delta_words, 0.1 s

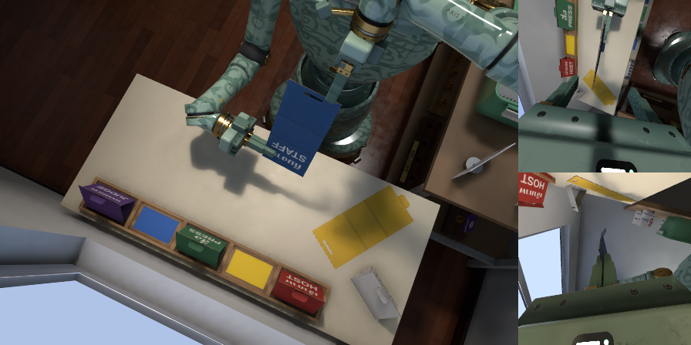R 34 921 274, 88 0 -48, 44 43 79, 1. L 165 694 349, -20 91 -37, 45 42 79, 90. Base. Camera 1062, 0 97 23, 100 0 0

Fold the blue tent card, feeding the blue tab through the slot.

R right 0 tipaway 0 close 1 L left 8 down 2 near 14 tipaway 1 ccw 1 tipright 1 close 39 B500500500
